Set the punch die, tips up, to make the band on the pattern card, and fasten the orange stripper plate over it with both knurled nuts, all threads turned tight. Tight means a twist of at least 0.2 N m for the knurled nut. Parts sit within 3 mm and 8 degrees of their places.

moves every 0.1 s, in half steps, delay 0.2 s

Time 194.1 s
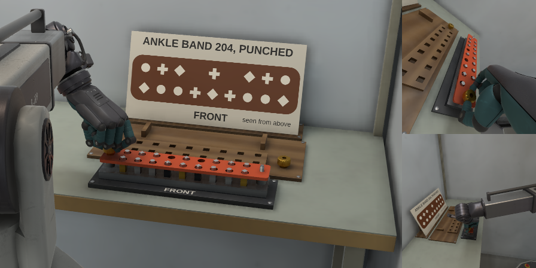C524 R460641537500600502584501446004t517530604i518565605m507532570r492529565l483531557e436588520

R504498501498530501500
Rt503512494i502489495r500500498
hold
R502498500498500500500
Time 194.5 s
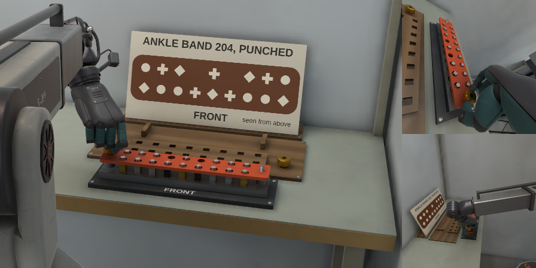C524 R460641537500600501559501420004t516529605i518565605m507532570r492529565l483531557e441588531

hold
hold
R504500499500496500500t502507496i501493497r500500499
R504500499500490500500t500501500i500499500r500500499
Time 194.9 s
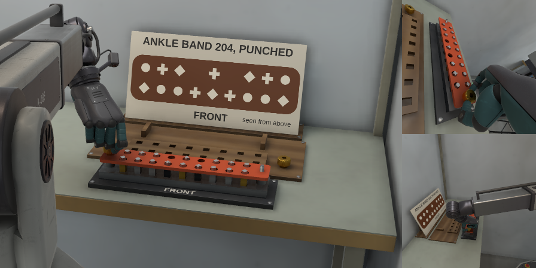C524 R460641537501600501559500420004t517529605i518565605m507532570r492529564l483531557e441589531

R504498499500476500500t500499500i500501500r499500500
R504500499500460500500r499500500
R502500499500440500500t500499500i500501500r500500499
R502500499500424500500t499499500i500501500r500500499
